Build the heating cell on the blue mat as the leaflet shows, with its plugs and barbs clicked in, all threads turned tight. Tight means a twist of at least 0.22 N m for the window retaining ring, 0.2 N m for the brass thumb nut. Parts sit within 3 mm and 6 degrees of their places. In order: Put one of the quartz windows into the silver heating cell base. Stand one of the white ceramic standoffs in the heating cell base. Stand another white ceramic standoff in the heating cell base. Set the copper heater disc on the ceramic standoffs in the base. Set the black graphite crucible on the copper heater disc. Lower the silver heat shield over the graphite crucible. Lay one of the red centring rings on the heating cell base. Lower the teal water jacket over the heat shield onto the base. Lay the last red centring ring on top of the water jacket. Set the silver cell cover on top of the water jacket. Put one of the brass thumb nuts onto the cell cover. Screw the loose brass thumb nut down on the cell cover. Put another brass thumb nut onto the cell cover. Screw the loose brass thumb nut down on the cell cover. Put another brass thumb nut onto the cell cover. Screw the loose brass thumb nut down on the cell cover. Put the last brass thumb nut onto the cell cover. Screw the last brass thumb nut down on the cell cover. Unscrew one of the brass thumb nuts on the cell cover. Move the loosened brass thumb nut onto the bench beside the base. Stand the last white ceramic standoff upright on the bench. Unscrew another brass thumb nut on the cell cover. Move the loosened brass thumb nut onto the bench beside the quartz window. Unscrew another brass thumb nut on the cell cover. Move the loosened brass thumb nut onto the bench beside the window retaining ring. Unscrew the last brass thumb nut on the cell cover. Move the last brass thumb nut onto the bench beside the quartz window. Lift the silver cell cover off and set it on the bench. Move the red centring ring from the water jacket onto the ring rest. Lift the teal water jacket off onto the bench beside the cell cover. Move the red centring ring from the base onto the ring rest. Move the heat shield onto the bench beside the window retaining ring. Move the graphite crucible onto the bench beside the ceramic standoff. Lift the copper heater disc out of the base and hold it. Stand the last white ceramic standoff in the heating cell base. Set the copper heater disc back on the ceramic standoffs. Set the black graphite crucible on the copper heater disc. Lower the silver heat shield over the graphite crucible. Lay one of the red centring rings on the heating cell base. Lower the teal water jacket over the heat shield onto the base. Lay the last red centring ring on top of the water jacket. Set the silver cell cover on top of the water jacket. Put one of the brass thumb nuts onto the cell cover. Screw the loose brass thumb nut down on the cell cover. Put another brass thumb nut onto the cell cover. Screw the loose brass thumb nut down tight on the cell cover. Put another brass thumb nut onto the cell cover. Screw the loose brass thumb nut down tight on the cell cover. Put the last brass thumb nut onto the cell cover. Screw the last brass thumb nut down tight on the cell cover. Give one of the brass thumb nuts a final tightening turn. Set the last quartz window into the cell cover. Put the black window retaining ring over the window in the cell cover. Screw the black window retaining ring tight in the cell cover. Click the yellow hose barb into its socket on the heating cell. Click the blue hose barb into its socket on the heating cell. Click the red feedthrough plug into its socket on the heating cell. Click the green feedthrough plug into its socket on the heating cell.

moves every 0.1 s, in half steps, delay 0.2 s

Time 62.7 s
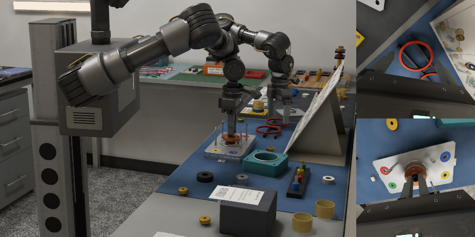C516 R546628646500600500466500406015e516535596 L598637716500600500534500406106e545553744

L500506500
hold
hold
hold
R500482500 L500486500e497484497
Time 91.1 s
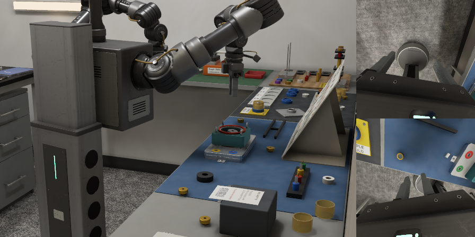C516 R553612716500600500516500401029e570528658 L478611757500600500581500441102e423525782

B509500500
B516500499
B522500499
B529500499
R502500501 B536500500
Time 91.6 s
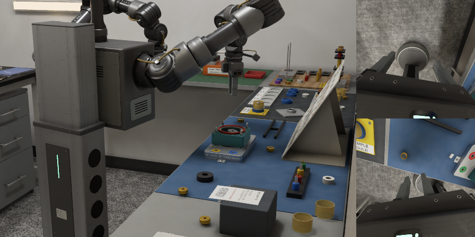C516 R555612720500600500516500401029e574528664 L480611761500600500581501442102e427525788

B541500500
B546500500
B551500499
B557500499
B560500499
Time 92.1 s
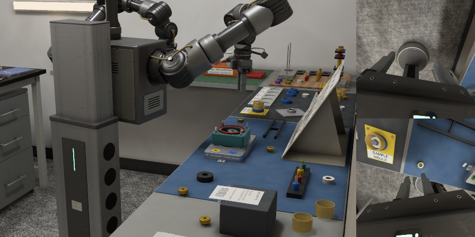C516 R567612738500600500516500401029e586528683 L492611780500600500581501441102e439525807

B563500500
B567500500
B569500500
B571500499
B571500499
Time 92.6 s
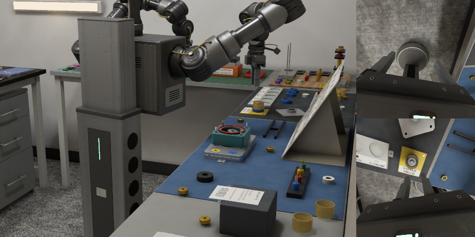C516 R586611767500600500516500401029e605528713 L510611809500600500581501441102e458525837

B573500499
B572500499
B570500500
B569500500
B568500500
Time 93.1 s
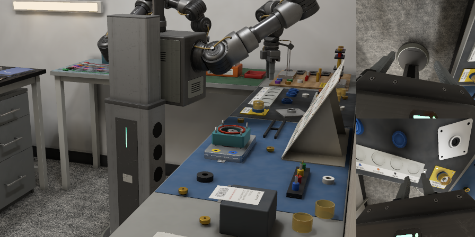C516 R607612801500600500515500401029e626528746 L532611842499600500581501441102e480525870

B565500499
B561500499
B557500499
B552500500
B548500500
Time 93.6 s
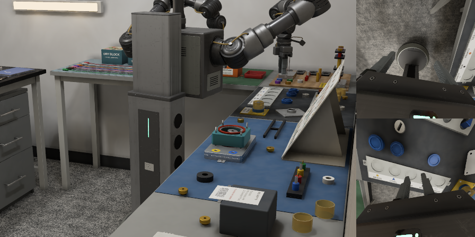C516 R626612831500600500515500401029e644528775 L551612872499600500581501441102e498525900

B543500500
B536500500
B530500500
B524500500
B517500500
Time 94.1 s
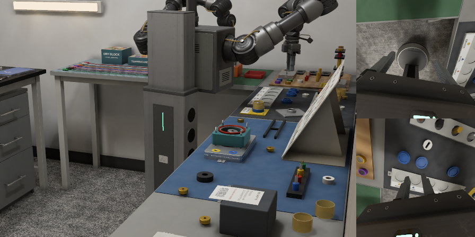C516 R639612850500600500515500401029e656528793 L564612892499600500581501441102e510525918

B510500500
B504500499
B500500496
B500500489
B500500481
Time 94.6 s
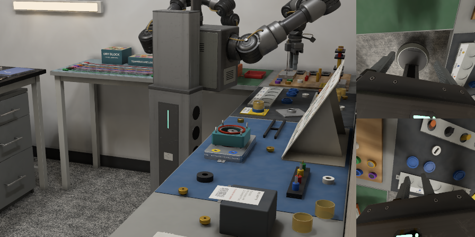C516 R642612855500600500515500401029e659528797 L567611897499600500581500441102e514525923

B500500473
L503500499 B500500467
B500500460
R499498497 B500500453
L501500498 B500500447
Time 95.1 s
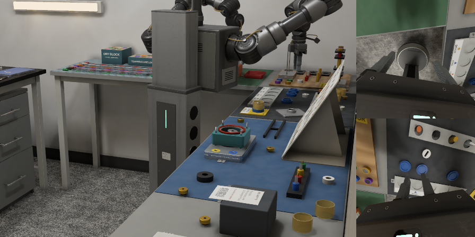C516 R646612843500600500506500400029e657528782 L576611892499600500575500434102e526525922

R501500498 L501500498500502500500 B500500442
R501500498500502500500 L501500498 B500500437
B500500432
R499500497 B500500429
B500500425
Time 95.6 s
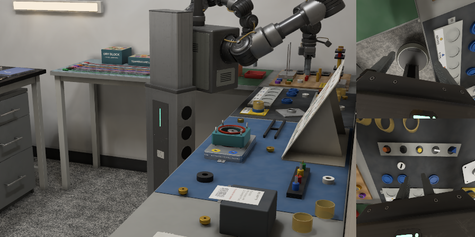C516 R651612814500600500483500401029e648528750 L593611876500600500558500418102e552525916

B500500422
B500500419
B500500417
B500500417
B500500416
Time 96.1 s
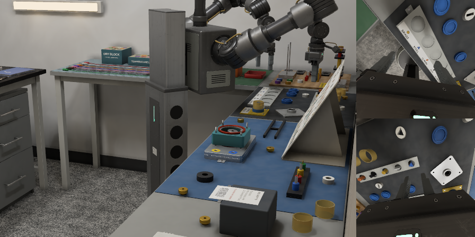C516 R647612773500600500455500411029e625528713 L610611850500600500532500405102e583525900

B500500417
B500500418
B500500418
B500500421
B500500424
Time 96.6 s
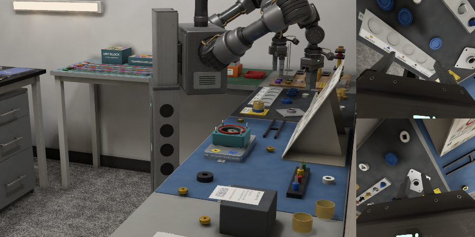C516 R630612734500600500430500429029e590528683 L618611819500600500501500400102e608525874

B500500429
B500500432
B500500438
B500500444
B500500448
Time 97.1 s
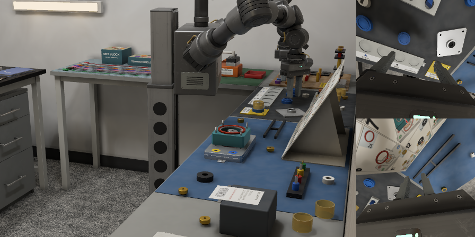C516 R606612705500600500413500451029e555528667 L618611790500600501473501404102e623525847

B500500455
R501500503 B500500460
B500500467
L501500503 B500500475
R502498501 B500500482
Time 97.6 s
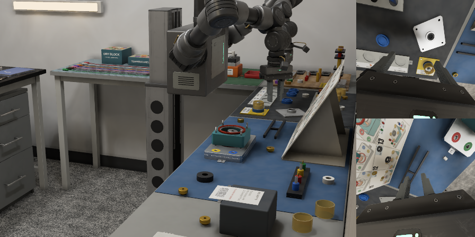C516 R586612690500600500406500467029e531528663 L613611772500600501457501410102e628525829

R504498502500498500500 B500500490
hold
R501500503500500500500
hold
hold
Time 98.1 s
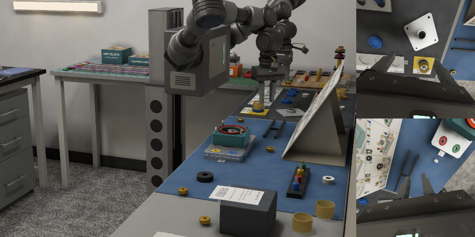C516 R581612687500600500404500471029e526528662 L611611767500600501452501412102e629525825

hold
R512502522500488500522 L520502515501482503460
R528506548500476500500 L541504532501460503460e516500539
R545510579500462500500 L567508552500436504460e522498561
R554512600500452500500 L584510565500420506460e533510578
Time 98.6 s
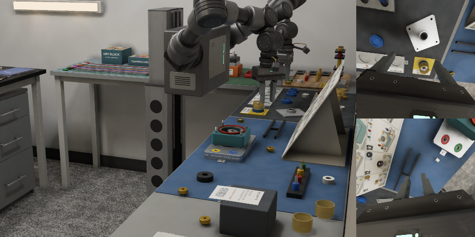C516 R584612692500600500407500463032e531527664 L615612770499600501465501406092e631526829

R558512611500446500500 L592510570499412508462
R562514612500444500500 L595510569499410508500
R562514612500444500500e595492578 L595510568500408506500e527524587
R562514612501444498500e590494587 L595512568498408506500e515512584
R563514615501442498500e586498592 L595510569496408505500e513516583
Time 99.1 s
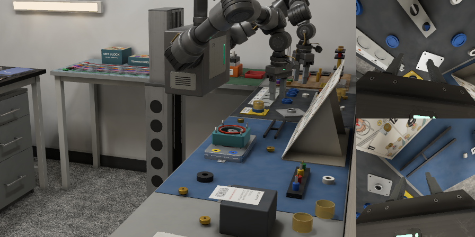C516 R599616720499600500435499424051e556524681 L639615788492600497542500409052e640531851

R562514612503444499500e578504595 L595508569494410504500e512526581
R563514610500444500500 L597510568494410504500
R560518607500446500500 L598510566494408504500
R550534590501452498500 L598510566493408501500
R537550567503460499500 L600510567494408500500
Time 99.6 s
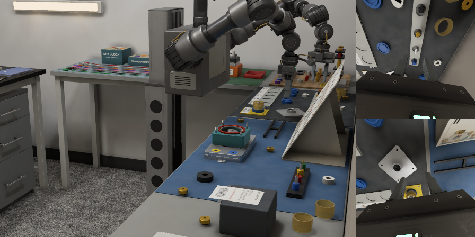C516 R616620749499600499481499402051e576525708 L665617806495599486596501471039e643538872

R520552536501476498500 L600510567494408498500e501526546
R508540512 L597514564494412498500e501524535
R500526500 L587532551495420496500e506532522
R498514499 L570552535495432496500e512540507
R501506498 L544556514497460497500
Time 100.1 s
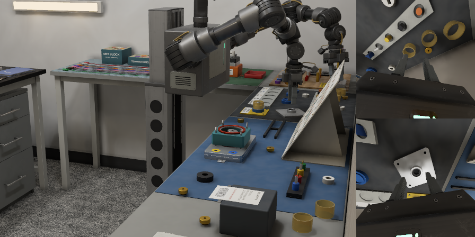C516 R621631759500600500500500400051e584533717 L690622823510598482587501550039e644547882

R501502498 L522548500
L505530493
L500516494
L500506496
hold
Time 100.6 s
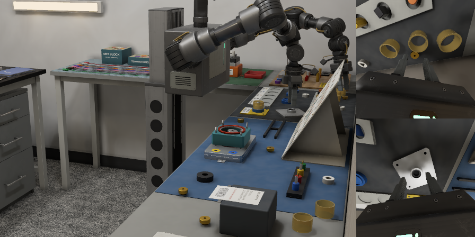C516 R621632759500600500500500400051e585533716 L696633825514597483577500564039e646553882

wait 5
L498498499
hold
hold
hold
R501518498 L505516493
R500534496501500503500 L506532490
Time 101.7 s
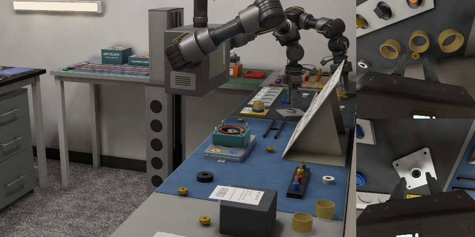C516 R621632759500600500500500400051e585533716 L696633824514597482577500564039e646553881

R499536497 L506538490502498501500
R501528498500500500500 L507528494
R500518500 L503518497
R497510501500500500479 L501508498499500497482
L499504497
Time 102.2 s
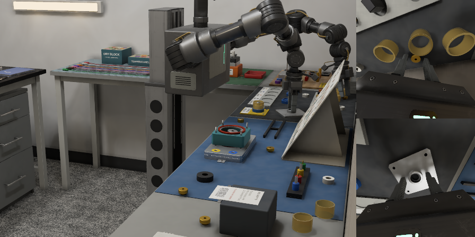C516 R621639758499600500500500400051e587539716 L698640823514598483576500565039e648558878

L498502499500500500500
hold
R500496500 L499496502
R500474500 L496476505
R500446500 L492450508500502500495
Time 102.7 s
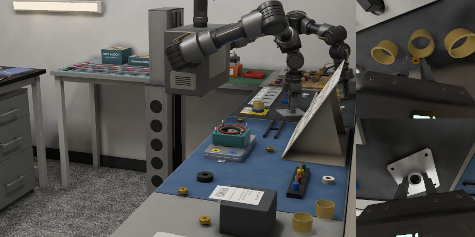C516 R621640758499600500500500400037e587539716 L698641822515597483576500565025e648558879

R493412501501500498490e467438501 L483416510e482450517
R484390502500498500500e456424501 L468400510500502500500e476440521
R461390506500496500500e448424494 L437410491500508500500
R443408507500496500500e448434485 L409434469500514500500
R444440505500496500500 L395460455502516501500e481454505
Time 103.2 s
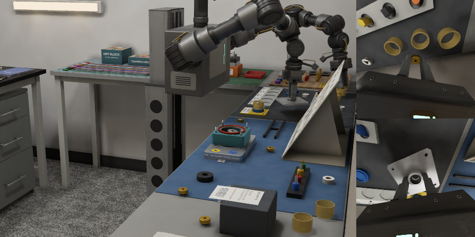C516 R619621759500600500501500400037e578524715 L693623824515597482577500563025e643547884

R457462504 L388472447501516503500e483456493
R477482503 L385480444501516503500e488466486
R493494501 L387480445499516502500e493474480
L390482446499516502500e495474474
L399482452499516502500e496474468
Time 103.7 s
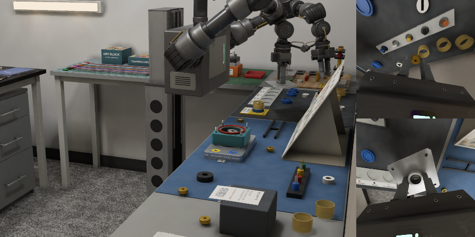C516 R608609760500600500503500400037e572517713 L665613812513597481585499552025e639537882

L419488460499512502500e497480471
L446492473499508502500
L473496487
hold
hold
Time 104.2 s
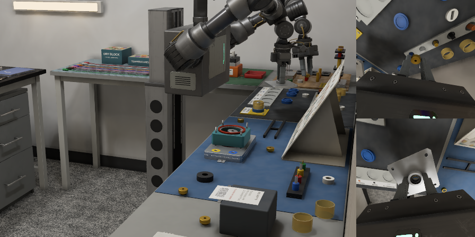C516 R608609760500600500503500400037e572517713 L645610802510597480590500543025e639532877

hold
hold
B500500503
B500500510
B500500519
B500500526
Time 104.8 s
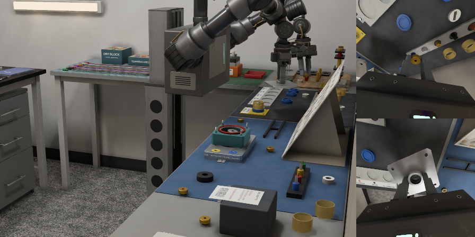C516 R608609761500600500504500400037e573517713 L644610802510597480590500543025e638532878

L498500504 B500500533
B500500540
R499498502500498500500 B500500546
L499498502 B500500552
B500500557
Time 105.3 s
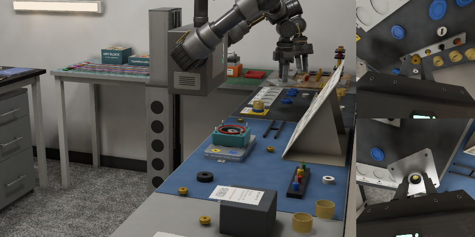C516 R613609772500600500516500401037e585517722 L644610818512597481584500554025e627532894

R499496502 B500500563
B500500568
R499498502 L499500502 B500500572
B500500575
B500500578
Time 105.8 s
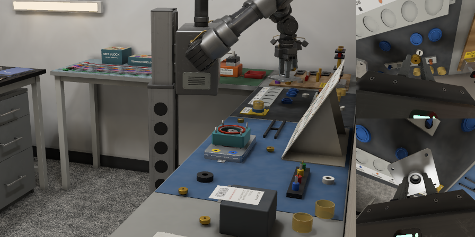C516 R619609797499600500539500408037e603517742 L638610848516597484569500572025e602532919

B500500581
B500500582
B500500582
L498498499 B500500583
B500500583
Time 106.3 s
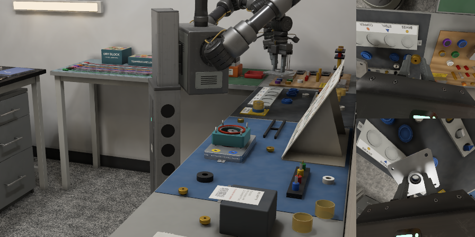C516 R617609829499600500565500424037e619517772 L619610884520597490545500589025e564532940

B500500582
B500500580
B500500577
B500500573
B500500571
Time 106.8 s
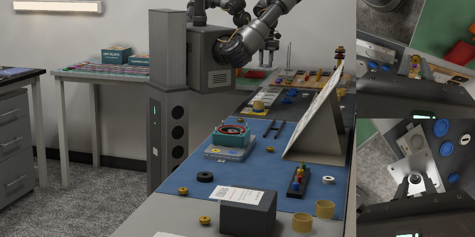C516 R605609859499600500585500447037e624517805 L590610912522597497515500599025e521532949

B500500567
B500500562
B500500555
B500500550
B500500544
